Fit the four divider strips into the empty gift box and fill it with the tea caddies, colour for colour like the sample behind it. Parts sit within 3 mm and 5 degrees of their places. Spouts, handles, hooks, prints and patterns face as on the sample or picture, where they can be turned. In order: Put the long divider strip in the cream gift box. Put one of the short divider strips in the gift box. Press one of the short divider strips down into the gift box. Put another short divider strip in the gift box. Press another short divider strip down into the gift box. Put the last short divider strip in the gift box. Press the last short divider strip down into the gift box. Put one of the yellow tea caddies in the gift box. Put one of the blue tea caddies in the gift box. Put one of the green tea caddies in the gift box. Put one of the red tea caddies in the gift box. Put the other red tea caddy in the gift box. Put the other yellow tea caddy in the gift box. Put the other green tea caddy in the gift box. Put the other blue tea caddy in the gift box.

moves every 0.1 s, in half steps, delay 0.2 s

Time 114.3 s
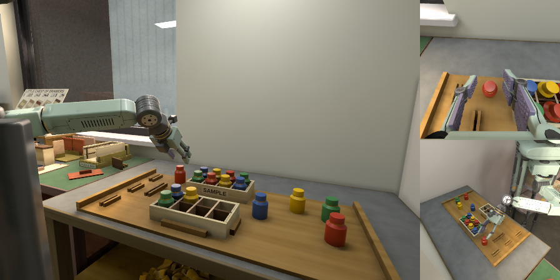C509 R471552447524568569595500467053e373519371

R498522499500500500460
R500512500500500500460
R500504500500500500460
R500500500500500500460
hold
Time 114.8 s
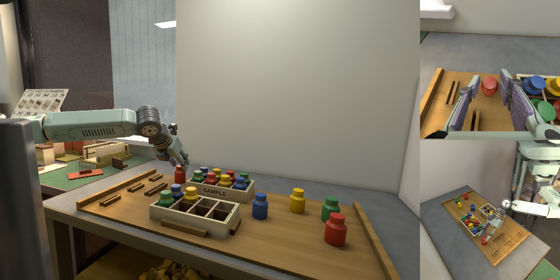C509 R471558447524568569594500467036e373523371

hold
hold
hold
R500486500
R500472496500502500500
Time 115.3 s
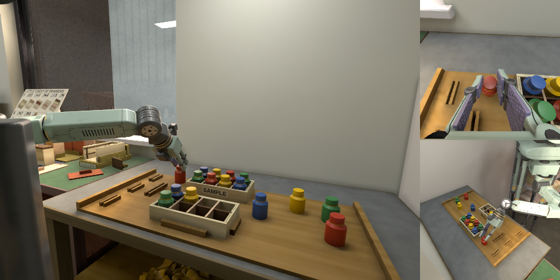C509 R471558447524568569595500467027e373523371

R503464481500506500500
R505464460500512500500
R511464434500520500500
R514466415500528500500
R514468406500530500500
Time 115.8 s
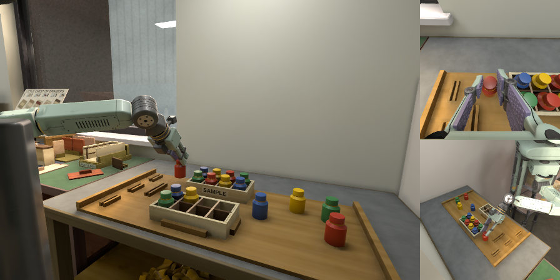C509 R472550440528568567592500461027e371520370

R516468403500532500500
R517468401500532500500
R516470403498530499500
R518468399498532499500
R517468401499532502500
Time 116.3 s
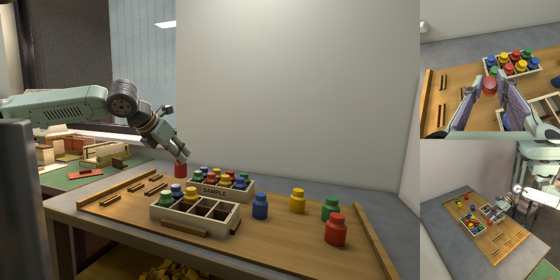C509 R476542415546568557578500437027e361518363

R516472403499532502500
R515476404500532500500
R514492420498526499500
R511510434498522499500
R508536457498514499500
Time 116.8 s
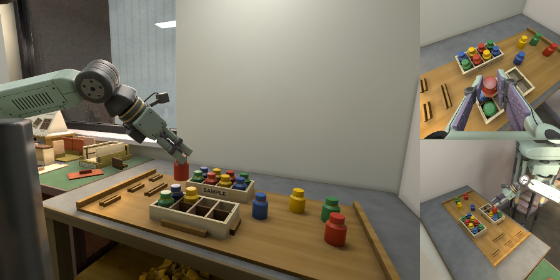C509 R480534389560568542557501418027e357517358

R505554473500510500500
R502552487
R500540496
R500520500
hold
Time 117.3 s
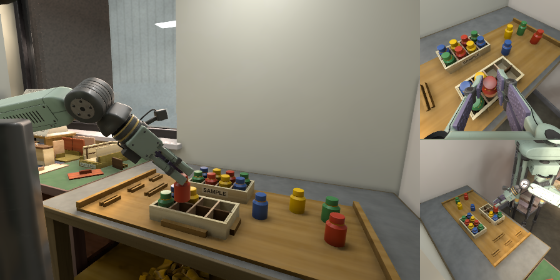C509 R481545380564568536549500413027e354524357

hold
hold
R500510500
R500522500
R500530500
R500532500
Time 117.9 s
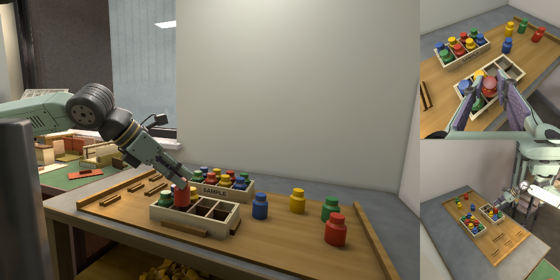C509 R482547380564568536549500413027e354525357

R500532500
R498530499
R498520499
R500510500500500500510
R501504498500500500508
